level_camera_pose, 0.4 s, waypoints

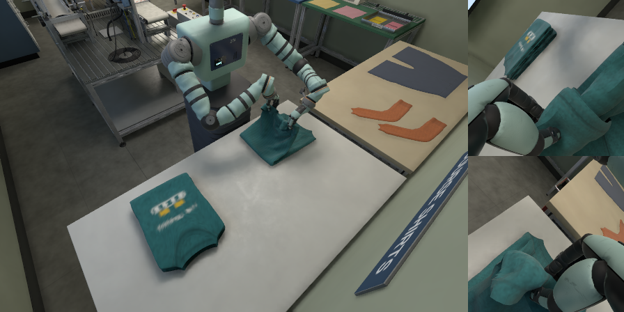R 192 769 925, -9 99 -7, 78 11 61, 5, tips 12 33 103, 14 50 104, 4 51 104. L 284 769 801, -6 100 -4, 79 7 61, 1, tips 13 -37 102, 13 -51 105, 3 -50 105. Base. Camera 928, 0 78 62, 100 0 0
R548692481491599493578511561005t500500500i500500500m500500500 L571692450494600496579507561001t500500500i500500500m500500500 B500500500

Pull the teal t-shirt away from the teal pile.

R555701485481597486577524559000t504525487i503481492m500491496 L579701455488599491578515561000t504476487i503521491m501509495
